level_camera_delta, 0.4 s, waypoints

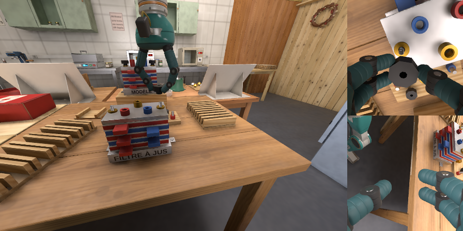R 285 -27 -29, -69 68 25, -28 -57 77, 30, tips 0 -24 145, 12 23 147, -12 23 146. L -42 69 317, 1 100 0, -98 1 19, 23, tips 0 21 145, 12 -19 146, -12 -21 147. Base. Head 28 27. Camera 253, 0 45 89, 100 0 0

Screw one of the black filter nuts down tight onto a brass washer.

R500500500500500500501t500500500i500500500m500500500 L501502499500500500485t500485494i500510497m500514495 E499499
